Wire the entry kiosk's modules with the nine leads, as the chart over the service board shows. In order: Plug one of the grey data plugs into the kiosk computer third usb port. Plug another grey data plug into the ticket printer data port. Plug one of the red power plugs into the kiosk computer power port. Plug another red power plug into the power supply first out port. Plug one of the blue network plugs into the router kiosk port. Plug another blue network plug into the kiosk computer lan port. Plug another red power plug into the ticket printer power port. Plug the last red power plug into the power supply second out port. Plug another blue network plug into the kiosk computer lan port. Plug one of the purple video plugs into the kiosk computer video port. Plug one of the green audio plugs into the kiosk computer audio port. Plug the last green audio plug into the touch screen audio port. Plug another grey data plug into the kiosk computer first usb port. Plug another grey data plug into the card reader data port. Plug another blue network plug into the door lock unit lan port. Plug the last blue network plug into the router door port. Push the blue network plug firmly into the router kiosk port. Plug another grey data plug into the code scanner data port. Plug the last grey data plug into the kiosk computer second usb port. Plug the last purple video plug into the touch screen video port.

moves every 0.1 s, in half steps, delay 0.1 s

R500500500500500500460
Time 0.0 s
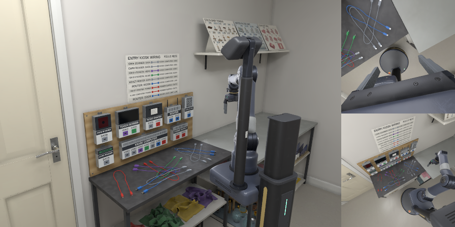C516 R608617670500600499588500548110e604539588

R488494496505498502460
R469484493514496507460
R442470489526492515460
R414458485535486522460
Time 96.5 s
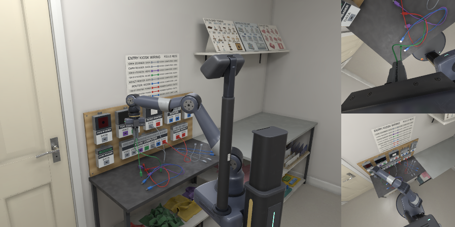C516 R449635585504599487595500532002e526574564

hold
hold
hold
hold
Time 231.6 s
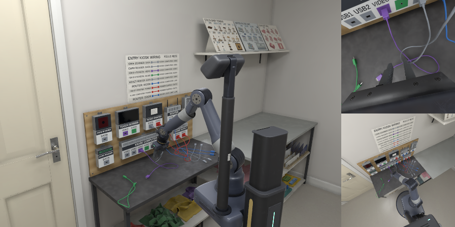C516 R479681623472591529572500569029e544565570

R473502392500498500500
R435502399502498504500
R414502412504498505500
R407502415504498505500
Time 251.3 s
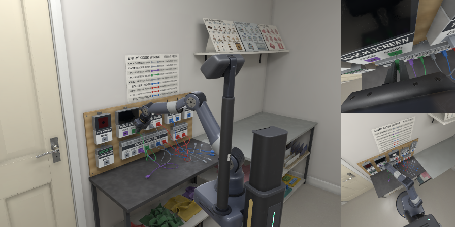C516 R441645648459581543572500569010e533574576

R495498509
R495498509
R495498509
R493498509
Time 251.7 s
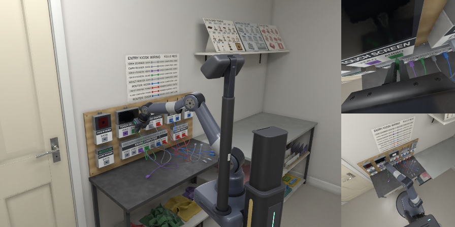C516 R440645649459581543572500569010e531575578

R491498510
R491498510
R490498513
R488498513
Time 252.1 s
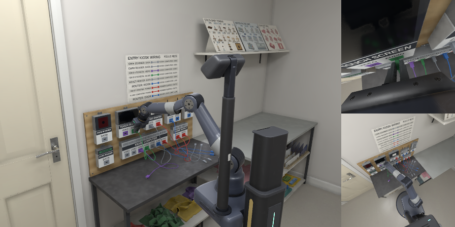C516 R439644650460581542572500569010e530577579

R487498516
R486498514
R483500518
R499502503500500500500
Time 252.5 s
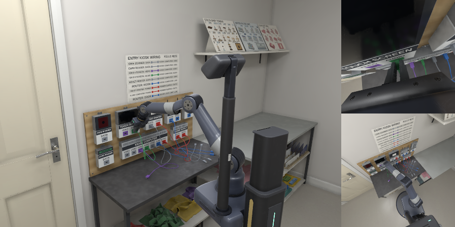C516 R438644651461582541573500569010e529578580

hold
hold
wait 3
R503502501
R504502498
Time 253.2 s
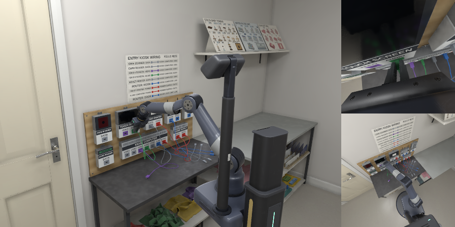C516 R438644651461582541573500569010e529577579

R506502498
hold
hold
R502498499500500500500
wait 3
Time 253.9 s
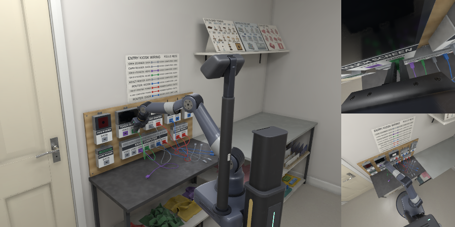C516 R438644651460582542572500569010e530577579

R504498498500500500511
hold
hold
hold
hold
